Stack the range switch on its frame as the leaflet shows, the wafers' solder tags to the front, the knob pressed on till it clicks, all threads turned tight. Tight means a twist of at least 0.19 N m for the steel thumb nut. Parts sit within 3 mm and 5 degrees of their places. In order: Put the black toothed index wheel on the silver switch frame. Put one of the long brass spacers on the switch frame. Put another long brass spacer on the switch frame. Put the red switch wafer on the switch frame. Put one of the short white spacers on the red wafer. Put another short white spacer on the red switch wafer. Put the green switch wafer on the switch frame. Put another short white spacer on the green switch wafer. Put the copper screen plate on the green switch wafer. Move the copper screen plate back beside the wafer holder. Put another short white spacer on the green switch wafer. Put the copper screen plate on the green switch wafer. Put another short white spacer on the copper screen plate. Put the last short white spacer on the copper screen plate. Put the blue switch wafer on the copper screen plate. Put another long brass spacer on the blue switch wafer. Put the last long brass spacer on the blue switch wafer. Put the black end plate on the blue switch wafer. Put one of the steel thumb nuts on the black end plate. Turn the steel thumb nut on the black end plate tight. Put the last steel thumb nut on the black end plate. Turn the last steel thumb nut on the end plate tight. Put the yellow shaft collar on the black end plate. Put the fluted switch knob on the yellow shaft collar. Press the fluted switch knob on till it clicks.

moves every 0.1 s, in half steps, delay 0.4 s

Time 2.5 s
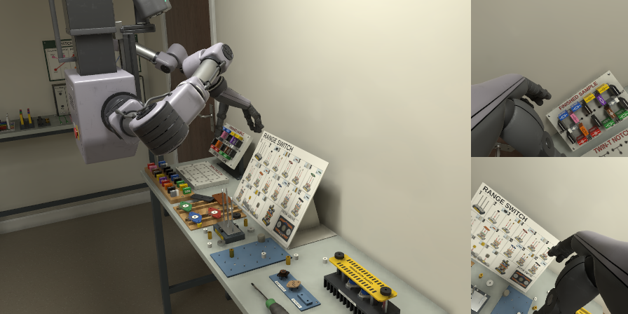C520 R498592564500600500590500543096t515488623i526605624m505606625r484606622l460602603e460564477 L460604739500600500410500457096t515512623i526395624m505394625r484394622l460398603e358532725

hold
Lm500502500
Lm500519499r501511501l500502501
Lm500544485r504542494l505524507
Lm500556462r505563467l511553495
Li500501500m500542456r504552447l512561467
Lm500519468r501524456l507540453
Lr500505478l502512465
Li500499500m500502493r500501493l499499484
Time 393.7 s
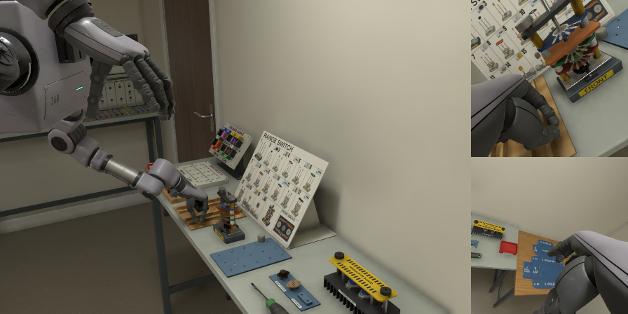C520 R461539414500600500600500492096t515488623i526605624m505606625r484606622l460602603e384510357 L462680602503600502410503457000t515463625i521446625m505457574r489460566l473462559e365597586

L497500508
hold
L500500500501500499500
hold
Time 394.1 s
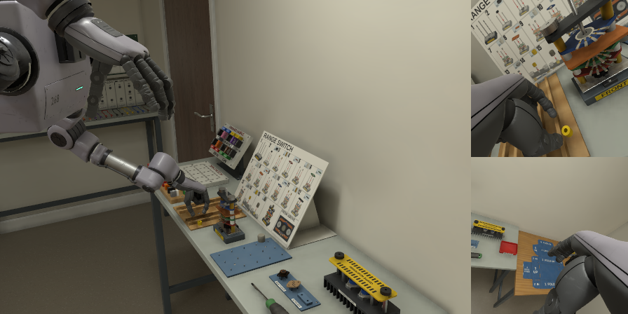C520 R461539415500600500600500492096t515488623i526605624m505606625r484606622l460602603e384510357 L460676606503600502416503445014t515474624i522433625m505457574r489460566l473462559e364595589

hold
L502512496
L505526490
L508532488
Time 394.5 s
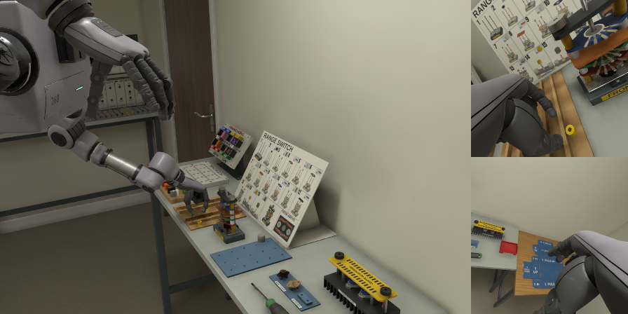C520 R461539414500600500600500492096t515488623i526605624m505606625r484606622l460602603e384510357 L460676607503600502418504442015t515474624i522433625m505457574r489460566l473462559e364594590

L508532490
L504528496
L500522497499500501500
L500512500
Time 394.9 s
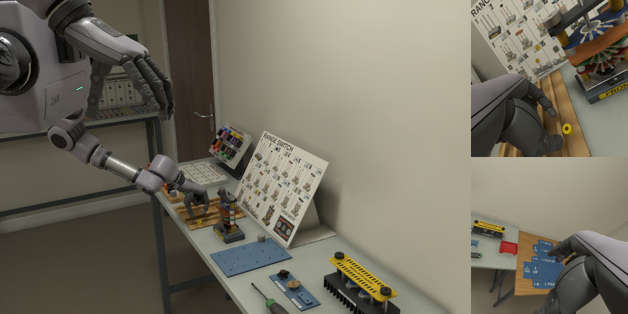C520 R461539414500600500600500492096t515488623i526605624m505606625r484606622l460602603e384510357 L461679606503600502418504442015t515474624i522433625m505457574r489460566l473462559e365596587

L500504500
hold
Lt501497500i500501500
Lt501494500i500504500
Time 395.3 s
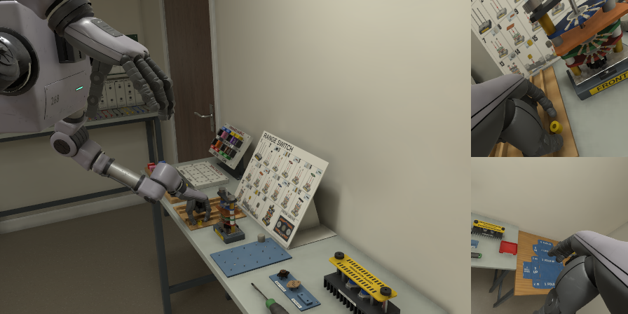C520 R461539414500600500600500492096t515488623i526605624m505606625r484606622l460602603e384510357 L461684605503600502418503442015t515474625i522433625m505457574r489460566l473462560e368599583

hold
Lt501494500i500504500
Lt500494499i499505500
Lt500493499
Li499505500
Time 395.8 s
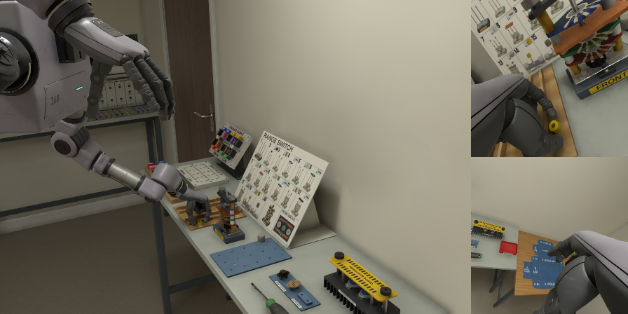C520 R461539415500600500600500492096t515488623i526605624m505606625r484606622l460602603e384510357 L461685605502600502418503442014t514474625i522434625m505457574r489460566l473462560e368599583

Lt500495500i499505500
Lt501498499i500503499
Lt501495498i499505497m500500497r500500498l500500498
Lr500500497
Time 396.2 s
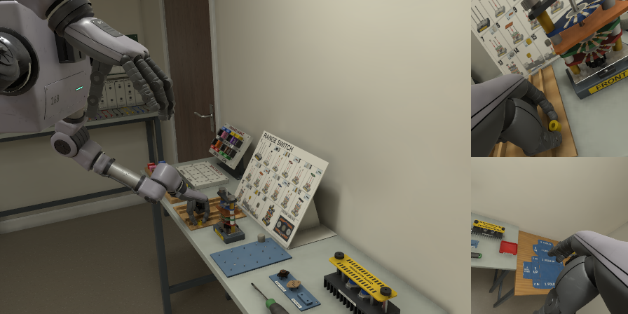C520 R461539414500600500600500492096t515488623i526605624m505606625r484606622l460602603e384510357 L461685605502600501418503442006t515469624i522440626m505457574r489460566l473462560e368599583

Lt501492498i499506498m500500497l500500497
Lt501493499m500500497r500500497
Lm500500497r500500497l500500498
hold
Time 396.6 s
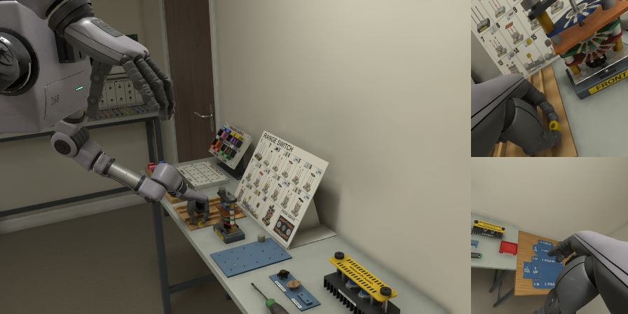C520 R461539414500600500600500492096t515488623i526605624m505606625r484606622l460602603e384510357 L461685605502600502418503442004t515468624i521442625m505457574r489460566l473462559e368599583

L500498500m500500497r500499498l500500498
L500486500
L500470500
L506450497501502499500r500499499l500499499
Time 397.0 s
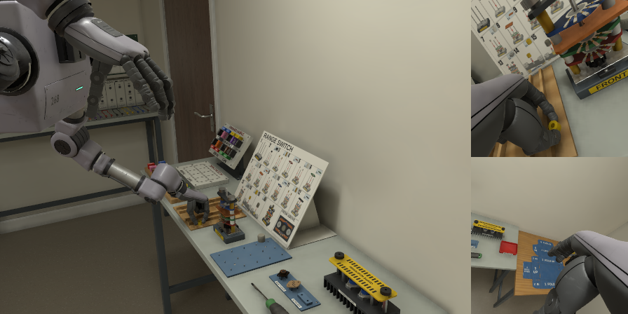C520 R461539414500600500600500492096t515488623i526605624m505606625r484606622l460602603e384510357 L461685605502600502418503442003t514467624i521442625m505456570r489460562l473462556e368599583

L513432491501504499500
L518416484499506499500
L525406480499508499500
L528404477499508499500
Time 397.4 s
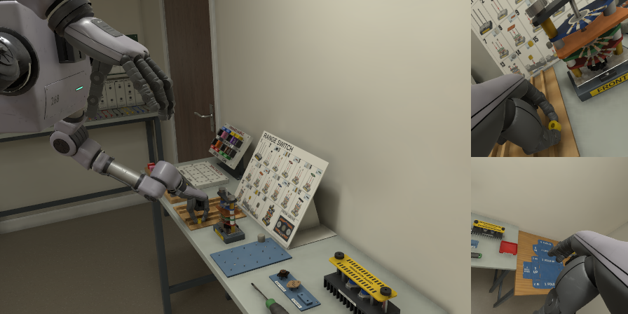C520 R461539414500600500600500492096t515488623i526605624m505606625r484606622l460602603e384510357 L461682605502600502418503442003t514467624i521442625m505456567r488459560l473462554e367598585

L534406475501508499500
L544412471501508499500
L557422465499508499500
L566446462499510501500
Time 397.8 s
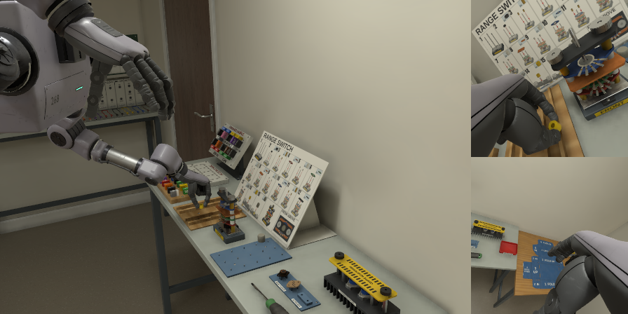C520 R461539415500600500600500492096t515488623i526605624m505606625r484606622l460602603e384510357 L465665602504600502416504446003t514467624i521442625m505456567r488458559l473461554e364594591

L570468461500512503500
L561484466500510503500
L545494478500506503500
L522500491501504501500
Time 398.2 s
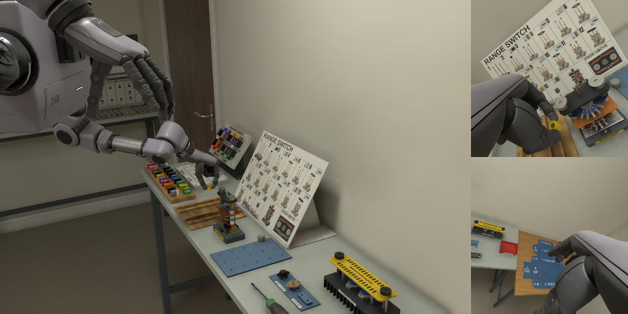C520 R461539414500600500600500492096t515488623i526605624m505606625r484606622l460602603e384510357 L474646596505600501413505451003t514467624i521442625m505456567r488458559l473461554e369595593

hold
hold
hold
L500500500
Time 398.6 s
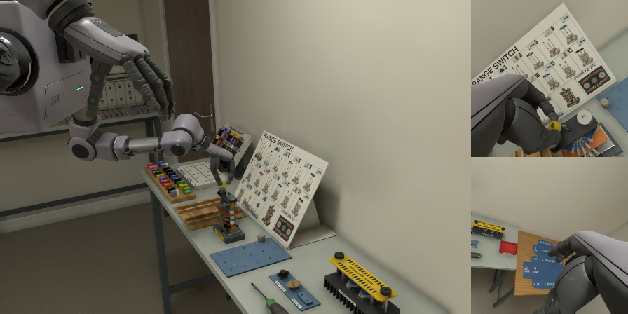C520 R461539414500600500600500492096t515488623i526605624m505606625r484606622l460602603e384510357 L487641589503600501410503457003t514467624i521442625m505456567r488458559l473461554e382604584

hold
L500504497500500503500
L502506496
L503510494500500503500
L500516497
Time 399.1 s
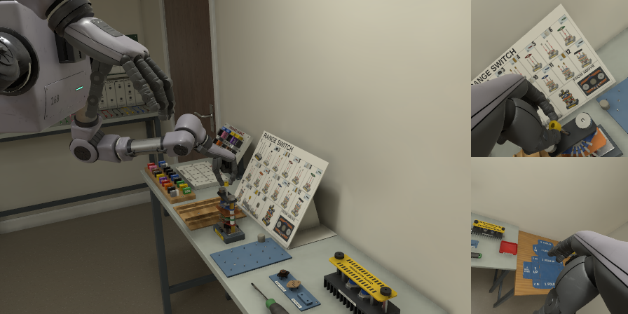C520 R461539414500600500600500492096t515488623i526605624m505606625r484606622l460602603e384510357 L487642589503600502409503458003t514467624i521442625m505456567r488458559l473461554e382604583

L500524500
L500530500
L500532500
L500526500t502493498
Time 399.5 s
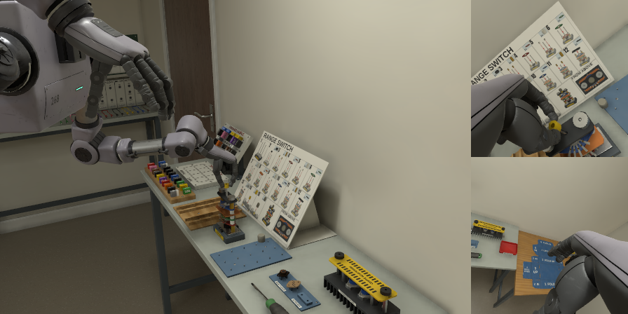C520 R461539414500600500600500492096t515488623i526605624m505606625r484606622l460602603e384510357 L488643588501600501409502458003t514467624i521442625m505456567r488458559l473461554e383605581

L500514500
hold
hold
Lt502495499i500505499
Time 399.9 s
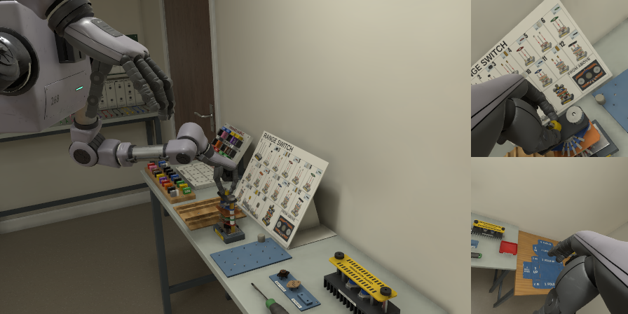C520 R461539414500600500600500492096t515488623i526605624m505606625r484606622l460602603e384510357 L488649588501600502409501458003t514467624i521442625m505456567r488458559l473461554e383606578

Lt501498500i500502500
Lt500501500i500499500
hold
L500502500t500501500
Lt500501500i500499500
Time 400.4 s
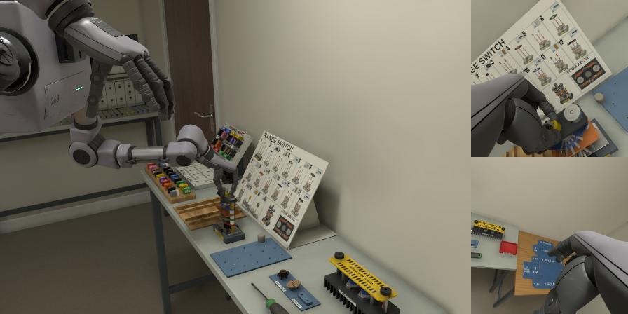C520 R461539414500600500600500492096t515488623i526605624m505606625r484606622l460602603e384510357 L488650588501600501409502458002t514466624i521441625m505456567r488458559l473461554e383606578

Lt500503500i500497500
Lt500506500i500495500m500500502r500501502l500501502
Lt501507500m500500505r500501504l500501504
Lt501503500i500496500m500500506r500501505l500501504
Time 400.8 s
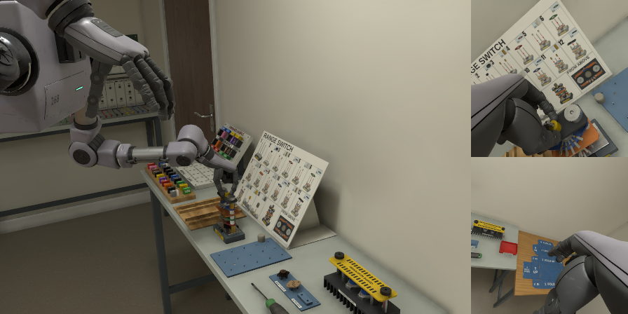C520 R461539414500600500600500492096t515488623i526605624m505606625r484606622l460602603e384510357 L488650588501600501409502458005t514468624i522440626m505456567r488458559l473461554e383606578

Lt501500500i500497500r500501504l500500503
Lm500500503r500501503l500500502
L500498503
L495486510
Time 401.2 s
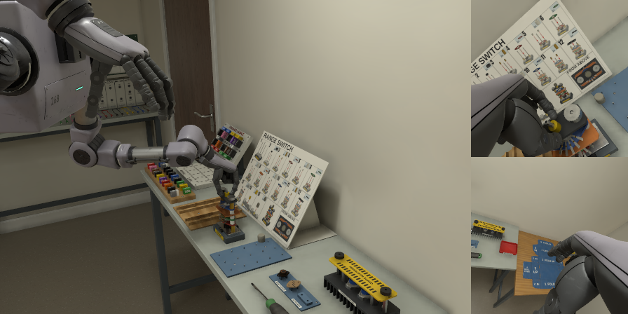C520 R461539414500600500600500492096t515488623i526605624m505606625r484606622l460602603e384510357 L488651588501600501409502458011t514473624i522437625m505457569r489459561l473462555e383606578

L492474518i500501500l500500501
L495462524501498501500
L504458523501494501500t500502500i500498500
L528464513504488502500t500505500i500495500
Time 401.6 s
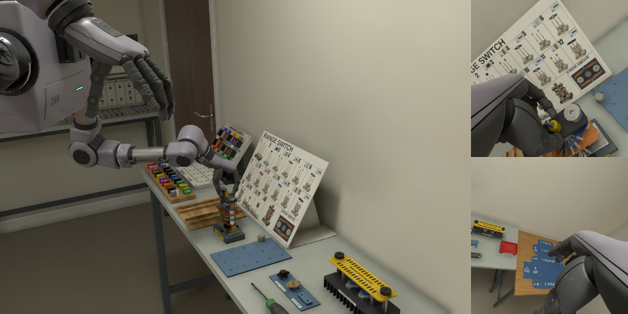C520 R461539414500600500600500492096t515488623i526605624m505606625r484606622l460602603e384510357 L488651588501600501409502458013t515473624i522434625m505457574r489460565l473462559e383606578

L548480503504484502500t500505500
L566506489503478503500
L570532485501474504500
L566556475500472503500i500499500
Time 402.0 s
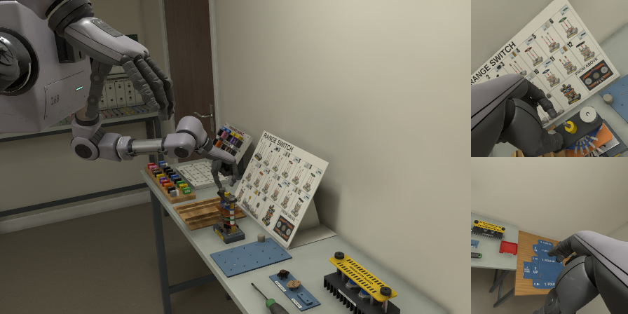C520 R461539415500600500600500492096t515488623i526605624m505606625r484606622l460602603e384510357 L487643592501600502410501456013t515473624i522434625m505457574r489460566l473462560e383603586

L553574469499470499500
L540588458497470497500
L532592452499472496500
L525588453500474494500
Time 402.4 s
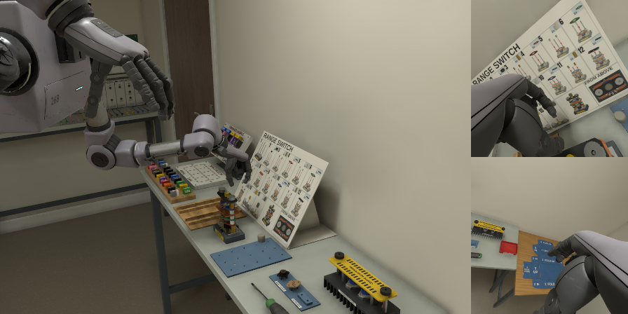C520 R461539414500600500600500492096t515488623i526605624m505606625r484606622l460602603e384510357 L499644591498600504418500443020t515478624i523430625m505457574r489460566l473462560e399609574

L519578456500478494500
L513560464500482494500
L507540475502488496500
L502520487
